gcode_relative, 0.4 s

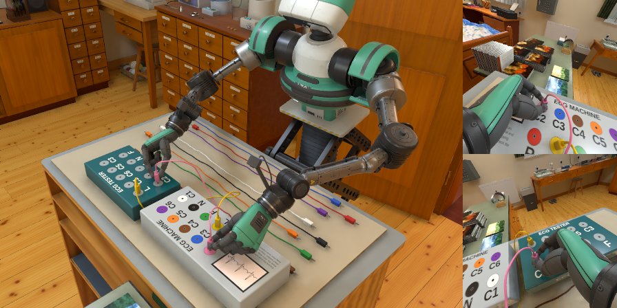R 699 -80 912, 45 57 -69, 78 -62 -1, 1, tips 18 34 124, 17 56 125, 7 45 62, -10 43 56, -22 42 51. L 771 239 922, 39 -63 -67, -85 -52 0, 0, tips 16 -37 124, 16 -59 125, 7 -45 63, -10 -42 56, -22 -41 51. Camera 1235 737 1613, -60 -58 -55, -70 71 2

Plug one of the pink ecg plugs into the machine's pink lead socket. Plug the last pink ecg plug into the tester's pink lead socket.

T1 G91 G1 X-0.3 Y0.9 Z-6.2 A0.0 B0.0 C0.0 S0.5
T1 M100 (thumb) 1.2 7.6 -6.1
T1 M100 (index) 2.3 -8.0 -6.6
T2 G91 G1 X1.2 Y-1.3 Z-5.8
T2 M100 (thumb) 2.6 -7.5 -6.7
T2 M100 (index) 2.3 7.3 -6.0
T2 M100 (ring) 0.4 -1.1 -0.6
